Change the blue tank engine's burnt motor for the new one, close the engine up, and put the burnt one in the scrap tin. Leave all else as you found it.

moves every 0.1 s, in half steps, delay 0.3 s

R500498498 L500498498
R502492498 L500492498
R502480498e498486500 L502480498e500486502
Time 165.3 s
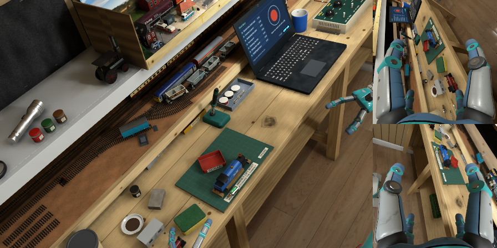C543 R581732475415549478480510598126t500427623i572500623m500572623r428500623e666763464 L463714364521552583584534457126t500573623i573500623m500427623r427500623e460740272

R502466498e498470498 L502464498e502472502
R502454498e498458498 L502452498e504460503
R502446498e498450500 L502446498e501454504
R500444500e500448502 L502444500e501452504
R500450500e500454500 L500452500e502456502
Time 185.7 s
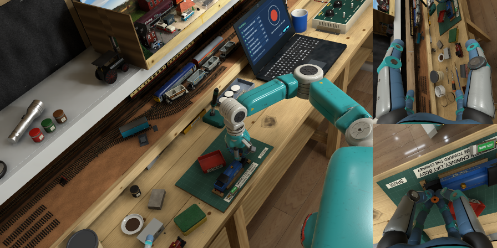C543 R497755470500600500400500506007t500490623i510500622m500510623r490500622e561710500 L439686337492552585593534488126t500573623i573500623m500427623r427500623e468712251

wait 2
Rt500505498i494500497m500493497r506500497
Rt500501500i499500500m500499500r501500500
R500496500t500498500i502500500m500501500r499500500
R500496500500510500500t500497500i503500500m500503500r497500500
R500494500500550500500t500496499i504500499m500504499r496500499
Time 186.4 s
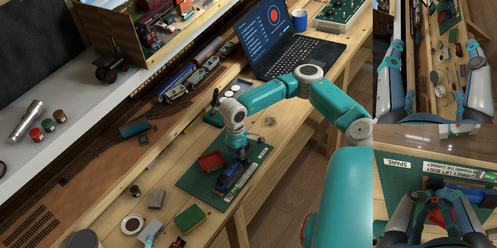C543 R497755470500600500403500475008t500489624i511500623m500510624r489500623e561710500 L439686337492552585593534488126t500573623i573500623m500427623r427500623e468712251

R502492500500592500500m500504499
R502494498500614500500i503500500m500503500
R502496498500618500500t500498500i501500500m500503500
R502498500500618500500i501500501r499500501
R502498500500618500500r499500501
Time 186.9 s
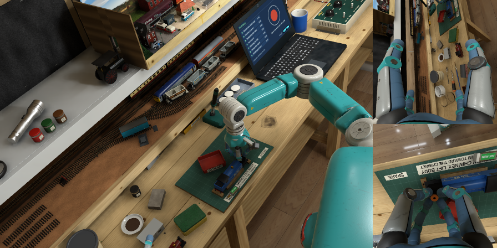C543 R497754470500600500405500532017t500485623i515500622m500514623r485500622e561710500 L439686337492552585593534488126t500573623i573500623m500427623r427500623e468712251

R502498500500618500500r499500501
R502498498500618500500r499500500e498492500
R502498498500618500500
R500496500500618500500
R500496500500618500500
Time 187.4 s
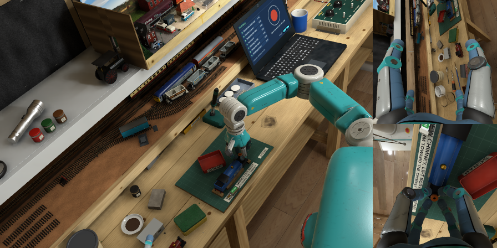C543 R497754470500600500495500600020t500483623i516500623m500516623r484500623e561709500 L439686337492552585593534488126t500573623i573500623m500427623r427500623e468712251

R502498498500618500500
R502498498500618500500
R502496500500618500500
R500496500500618500500
R500498500500618500500
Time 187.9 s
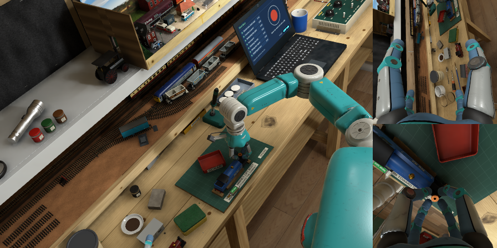C543 R497754470500600500587500550020t500483623i516500623m500516623r483500623e561709500 L439686337492552585593534488126t500573623i573500623m500427623r427500623e468712251

R502498498500618500500
R502498498500618500500
R502496500500618500500
R502496500500618500500
R502498498500618500500
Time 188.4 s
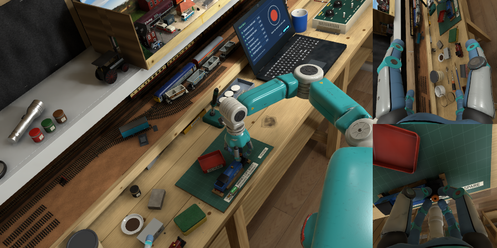C543 R497754470500600500590500455020t500483623i516500623m500516623r483500623e561710500 L439686337492552585593534488126t500573623i573500623m500427623r427500623e468712251

R502498498500618500500
R500498498498618500500
R500498500498618500500
R502500500500618498500e498498500
R502502498500610498500
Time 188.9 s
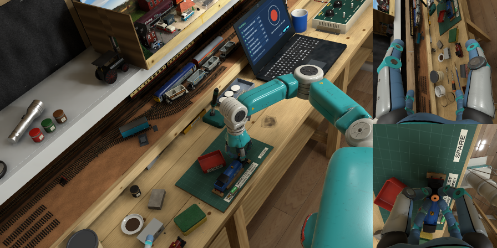C543 R497754470500600500501500400020t500483623i516500623m500516623r483500623e561710500 L439686337492552585593534488126t500573623i573500623m500427623r427500623e468712251

R500500498500570500500
hold
R502498500500504500500
hold
Rt500504500i496500500m500496500r504500500
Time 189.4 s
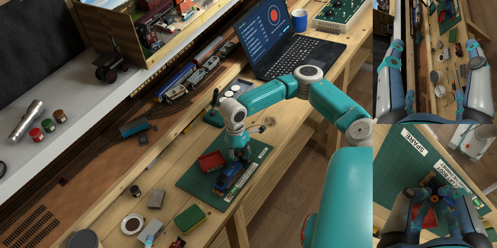C543 R497754470500600500433500426020t500483623i516500623m500516623r483500623e561710500 L439686337492552585593534488126t500573623i573500623m500427623r427500623e468712251

Rt500505500i495500500m500495500
R504498501t500505500r505500500
Rt500505500i495500500m500495500r505500500
Rt500505500i495500500m500495500r505500500
Rt500503500i495500500m500499500r501500500
R502498500500492500500t500503498i496500497m500495497r505500497
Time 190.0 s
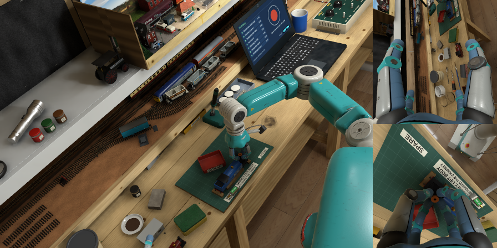C543 R497755470501600500433500426012t500488623i512500623m500513623r487500623e561711500 L439686337492552585593534488126t500573623i573500623m500427623r427500623e468712251

R500498500500452500500t500506496i491500494m500489494r510500494
R500498500500408502500t500509494i487500491m500484491r515500491
R502496498500386502500m500486492r513500493
R502496498500382500500i488500493
R502496500500382500500
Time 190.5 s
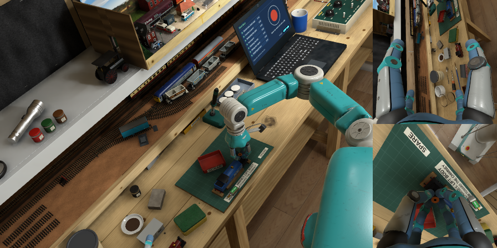C543 R497755470500600500462500407007t500490623i510500623m500511623r489500623e561710500 L439686337492552585593534488126t500573623i573500623m500427623r427500623e468712251

R502496500500382500500
R502496500502382502500
R502496498502382502500
R502496498500382500500
R502496500500382500500
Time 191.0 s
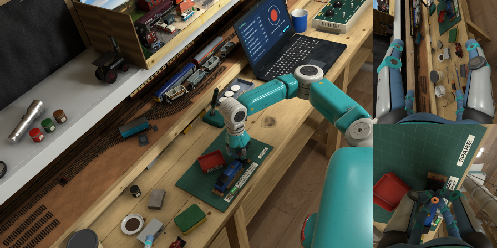C543 R497755470500600500565500424007t500491622i510500622m500511623r490500623e562710500 L439686337492552585593534488126t500573623i573500623m500427623r427500623e468712251

R502496500500380500500
R502496500500380500500
R502496500500382500500
R502496500500382502500
R502496500500382502500
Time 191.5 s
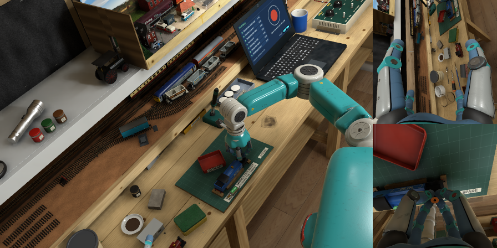C543 R497755470500600500597500524007t500490623i510500622m500510623r489500623e561710500 L439686337492552585593534488126t500573623i573500623m500427623r427500623e468712251

R502496500500382500500
R502496500500382500500
R502498500500382500500
R502498500500382502500
R502496500500382502500
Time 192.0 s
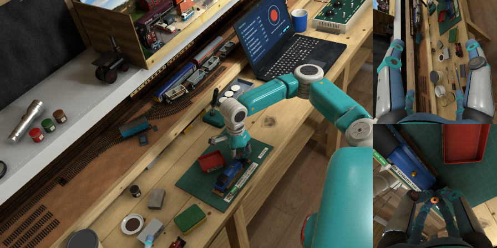C543 R497755470500600500534500594007t500490623i510500622m500510623r490500623e561710500 L439686337492552585593534488126t500573623i573500623m500427623r427500623e468712251

R502496500500382500500
R502498500500382500500
R502498500500382500500
R502496500500382500500
R502496500500382500500
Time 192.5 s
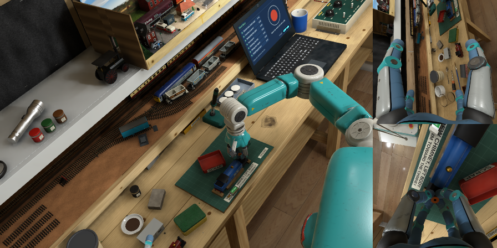C543 R497755470500600500425500566007t500490623i510500622m500510623r490500622e562710500 L439686337492552585593534488126t500573623i573500623m500427623r427500623e468712251

R502498500500388502500
R502498500500430502500
R502496498500474500500
hold
hold
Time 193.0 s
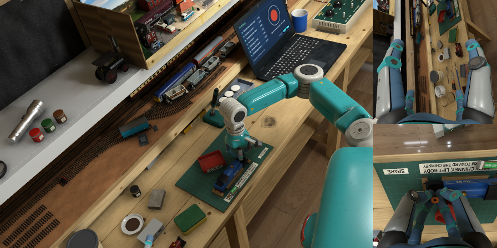C543 R497755470500600500402500479007t500490622i510500622m500510623r490500622e562710500 L439686337492552585593534488126t500573623i573500623m500427623r427500623e468712251

Rt500506496i491500495m500491495r509500495
Rt500502499i497500499m500497499r503500499
R502496500500502500500t500499500i501500500m500501500r499500500
R502496500500510500500t500498500i502500500m500502500r498500500
R502494500500550500500t500497500i503500500m500503500r497500500
R500494500500592500500t500496500i504500500m500503500r496500500
R500494498500614500500m500503500
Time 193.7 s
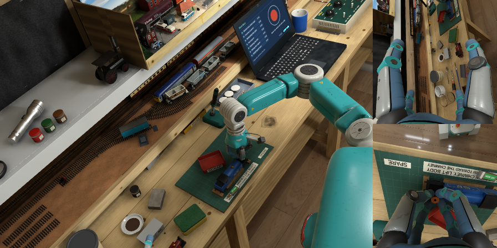C543 R497755470500600500403500476010t500489623i511500623m500512623r489500623e562710500 L439686337492552585593534488126t500573623i573500623m500427623r427500623e468712251

R502496498500618500500
R502498500500618500500t500499500
R502498500500618500500t500499500i501500500m500501500r499500500
R502496498500618500500t500499500r499500500e500494500
R502496498500618500500i501500500
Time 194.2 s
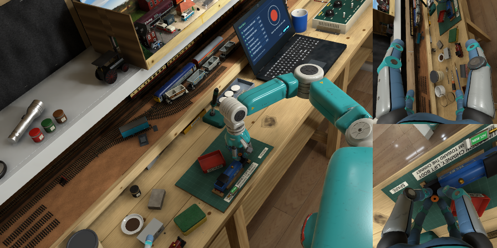C543 R497754470500600500427500569018t500485623i516500623m500516623r485500623e562710500 L439686337492552585593534488126t500573623i573500623m500427623r427500623e468712251

R500498500500618500500
R500498500500618500500t500499500
R502498498500618500500
R502498498500618500500
R502496500500618500500
